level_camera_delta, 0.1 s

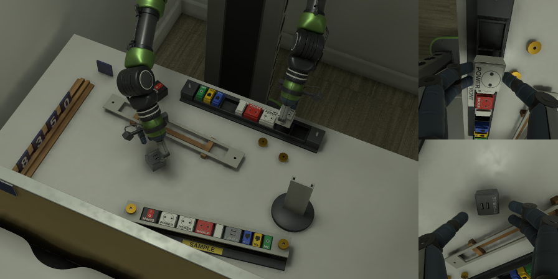R -97 1462 917, 1 100 0, -57 0 82, 60, tips 0 -39 145, 12 38 147, -12 38 147. L 282 1452 1040, 0 100 0, -40 0 -92, 40, tips 0 28 145, 12 -28 147, -12 -29 146. Base. Camera 1543, 3 84 54, 100 -4 0

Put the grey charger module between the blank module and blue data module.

R501522500500500500496t500502500i500498500m500498499 L501515500502499502485t500485496i500513497m500512497 B500500500
